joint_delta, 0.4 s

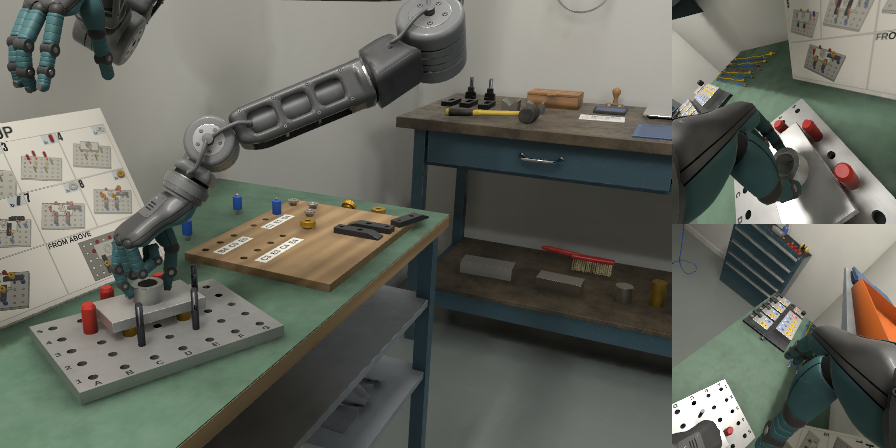R joints 47 7 -38 89 12 -93 37, 634 -48 370, 0 0 -100, 100 0 0, 96, tips 15 -12 123, 21 106 124, 4 106 125, -13 107 122. L joints 51 16 -88 67 34 -37 38, 570 -17 71, 1 1 -100, -83 56 0, 24, tips 15 -20 124, 15 -72 125, 7 -45 62, -10 -42 56. Torso joints 553. Base. Camera 1303 565 471, -88 -35 -32, -38 93 1

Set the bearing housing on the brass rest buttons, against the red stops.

L503496499495508503491485t502473493i503526492m500500500r500500500
